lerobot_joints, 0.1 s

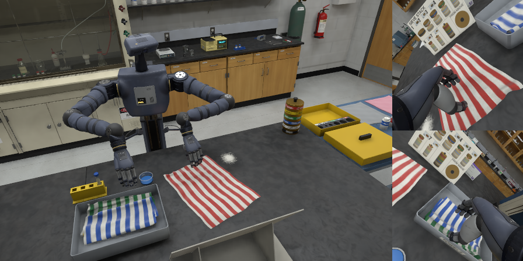R joints 87 26 -84 77 -120 61 -138, 694 -79 150, 6 2 -100, 96 26 6, 52, tips 15 13 125, 21 80 126, 4 81 125, -12 81 122, -28 83 109. L joints 71 49 -78 115 41 -85 79, 549 199 83, 0 0 -100, -97 -24 0, 52, tips 15 -13 124, 21 -80 126, 4 -80 126, -12 -80 122, -28 -83 109. Torso joints 727. Base. Camera 1571 98 899, -84 12 -52, 17 98 -5
{"right_j1.pos": 86.7, "right_j2.pos": 26.1, "right_j3.pos": -84.5, "right_j4.pos": 77.2, "right_j5.pos": -119.6, "right_j6.pos": 61.0, "right_j7.pos": -138.2, "right_grip.pos": 54, "right_thumb_x.pos": 15.1, "right_thumb_y.pos": 13.2, "right_thumb_z.pos": 124.5, "right_index_x.pos": 20.9, "right_index_y.pos": 80.0, "right_index_z.pos": 125.6, "right_middle_x.pos": 4.0, "right_middle_y.pos": 80.6, "right_middle_z.pos": 125.3, "right_ring_x.pos": -12.5, "right_ring_y.pos": 80.7, "right_ring_z.pos": 121.5, "right_little_x.pos": -27.8, "right_little_y.pos": 82.5, "right_little_z.pos": 109.0, "left_j1.pos": 70.8, "left_j2.pos": 48.6, "left_j3.pos": -77.8, "left_j4.pos": 114.7, "left_j5.pos": 41.1, "left_j6.pos": -85.2, "left_j7.pos": 78.5, "left_grip.pos": 54, "left_thumb_x.pos": 15.1, "left_thumb_y.pos": -13.2, "left_thumb_z.pos": 124.3, "left_index_x.pos": 21.1, "left_index_y.pos": -80.3, "left_index_z.pos": 125.7, "left_middle_x.pos": 4.2, "left_middle_y.pos": -80.2, "left_middle_z.pos": 125.6, "left_ring_x.pos": -12.4, "left_ring_y.pos": -80.3, "left_ring_z.pos": 121.8, "left_little_x.pos": -27.9, "left_little_y.pos": -83.0, "left_little_z.pos": 109.4, "t1.pos": 727.5, "forward.pos": 0.0, "left.pos": 0.0, "turn_left.pos": 0.0}

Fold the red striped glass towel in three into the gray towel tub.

{"right_j1.pos": 86.4, "right_j2.pos": 22.0, "right_j3.pos": -85.1, "right_j4.pos": 77.2, "right_j5.pos": -119.9, "right_j6.pos": 61.3, "right_j7.pos": -137.6, "right_grip.pos": 54, "right_thumb_x.pos": 15.2, "right_thumb_y.pos": 13.2, "right_thumb_z.pos": 124.5, "right_index_x.pos": 20.9, "right_index_y.pos": 80.4, "right_index_z.pos": 125.5, "right_middle_x.pos": 4.1, "right_middle_y.pos": 80.7, "right_middle_z.pos": 125.2, "right_ring_x.pos": -12.4, "right_ring_y.pos": 80.6, "right_ring_z.pos": 121.5, "right_little_x.pos": -27.8, "right_little_y.pos": 82.6, "right_little_z.pos": 109.0, "left_j1.pos": 70.9, "left_j2.pos": 52.9, "left_j3.pos": -77.5, "left_j4.pos": 115.6, "left_j5.pos": 42.3, "left_j6.pos": -83.5, "left_j7.pos": 77.4, "left_grip.pos": 54, "left_thumb_x.pos": 15.2, "left_thumb_y.pos": -13.2, "left_thumb_z.pos": 124.3, "left_index_x.pos": 21.1, "left_index_y.pos": -79.8, "left_index_z.pos": 125.7, "left_middle_x.pos": 4.3, "left_middle_y.pos": -80.2, "left_middle_z.pos": 125.6, "left_ring_x.pos": -12.4, "left_ring_y.pos": -80.5, "left_ring_z.pos": 121.8, "left_little_x.pos": -27.7, "left_little_y.pos": -82.7, "left_little_z.pos": 109.4, "t1.pos": 726.7, "forward.pos": 0.0, "left.pos": 0.0, "turn_left.pos": 0.0}
